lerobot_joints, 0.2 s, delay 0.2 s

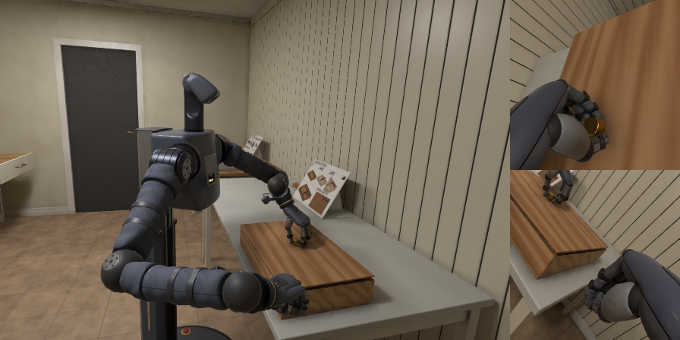R joints -1 54 16 89 110 -79 -71, 458 -406 132, 20 35 -91, 45 80 41, 0, tips 15 42 124, 21 51 126, 4 49 125, -12 51 121, -28 53 109. L joints 59 28 -78 121 32 -85 61, 451 9 114, 0 4 -100, -91 41 2, 19, tips 15 -30 124, 21 -64 125, 4 -65 125, -12 -59 122, -27 -61 109. Torso joints 715. Base. Camera 500 -1053 605, -19 96 -21, 98 21 4
{"right_j1.pos": -1.0, "right_j2.pos": 53.6, "right_j3.pos": 15.6, "right_j4.pos": 88.6, "right_j5.pos": 109.8, "right_j6.pos": -79.2, "right_j7.pos": -71.2, "right_grip.pos": 0, "right_thumb_x.pos": 14.6, "right_thumb_y.pos": 41.6, "right_thumb_z.pos": 123.5, "right_index_x.pos": 21.2, "right_index_y.pos": 51.4, "right_index_z.pos": 125.6, "right_middle_x.pos": 4.2, "right_middle_y.pos": 49.1, "right_middle_z.pos": 124.9, "right_ring_x.pos": -12.5, "right_ring_y.pos": 51.1, "right_ring_z.pos": 121.4, "right_little_x.pos": -27.8, "right_little_y.pos": 53.0, "right_little_z.pos": 109.5, "left_j1.pos": 58.5, "left_j2.pos": 28.2, "left_j3.pos": -77.6, "left_j4.pos": 120.9, "left_j5.pos": 31.7, "left_j6.pos": -84.8, "left_j7.pos": 60.8, "left_grip.pos": 20, "left_thumb_x.pos": 15.2, "left_thumb_y.pos": -29.8, "left_thumb_z.pos": 123.9, "left_index_x.pos": 20.6, "left_index_y.pos": -63.7, "left_index_z.pos": 125.0, "left_middle_x.pos": 3.8, "left_middle_y.pos": -64.5, "left_middle_z.pos": 124.9, "left_ring_x.pos": -12.3, "left_ring_y.pos": -59.2, "left_ring_z.pos": 121.5, "left_little_x.pos": -27.4, "left_little_y.pos": -61.4, "left_little_z.pos": 108.8, "t1.pos": 714.7, "forward.pos": 0.0, "left.pos": 0.0, "turn_left.pos": 0.0}

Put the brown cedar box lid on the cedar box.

{"right_j1.pos": -1.2, "right_j2.pos": 53.6, "right_j3.pos": 15.8, "right_j4.pos": 88.7, "right_j5.pos": 109.9, "right_j6.pos": -79.2, "right_j7.pos": -71.3, "right_grip.pos": 0, "right_thumb_x.pos": 15.0, "right_thumb_y.pos": 43.0, "right_thumb_z.pos": 123.1, "right_index_x.pos": 21.6, "right_index_y.pos": 48.9, "right_index_z.pos": 124.9, "right_middle_x.pos": 3.9, "right_middle_y.pos": 49.3, "right_middle_z.pos": 124.7, "right_ring_x.pos": -12.5, "right_ring_y.pos": 51.7, "right_ring_z.pos": 121.4, "right_little_x.pos": -27.7, "right_little_y.pos": 53.3, "right_little_z.pos": 109.5, "left_j1.pos": 58.3, "left_j2.pos": 28.2, "left_j3.pos": -77.7, "left_j4.pos": 120.8, "left_j5.pos": 31.3, "left_j6.pos": -84.7, "left_j7.pos": 60.8, "left_grip.pos": 5, "left_thumb_x.pos": 15.3, "left_thumb_y.pos": -39.8, "left_thumb_z.pos": 120.9, "left_index_x.pos": 20.3, "left_index_y.pos": -57.8, "left_index_z.pos": 123.3, "left_middle_x.pos": 4.8, "left_middle_y.pos": -60.8, "left_middle_z.pos": 123.6, "left_ring_x.pos": -12.3, "left_ring_y.pos": -59.1, "left_ring_z.pos": 121.6, "left_little_x.pos": -27.4, "left_little_y.pos": -61.3, "left_little_z.pos": 108.8, "t1.pos": 714.9, "forward.pos": 0.0, "left.pos": 0.0, "turn_left.pos": 0.0}
